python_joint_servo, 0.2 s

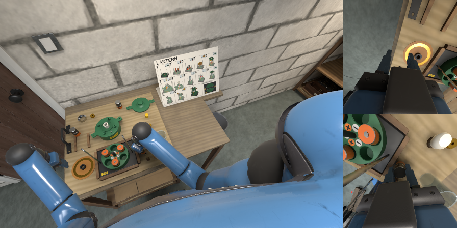R joints -33 4 109 2 -101 -11, 423 15 74, 15 14 -98, 70 -72 0, 32. L joints 25 9 106 0 -110 -20, 460 392 92, 8 4 -100, 9 -100 -3, 45. Torso joints 721. Base. Camera 97 -26 815, 52 -20 -83, -36 -93 0
right.servo_j([-0.570, 0.064, 1.898, 0.041, -1.757, -0.187])
right.gripper.move(0.032)
left.servo_j([0.436, 0.162, 1.847, 0.001, -1.918, -0.342])
left.gripper.move(0.045)
torso.move(0.721)
base.move(0.000, 0.000, 0.000)

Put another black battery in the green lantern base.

right.servo_j([-0.568, 0.068, 1.899, 0.041, -1.762, -0.189])
right.gripper.move(0.028)
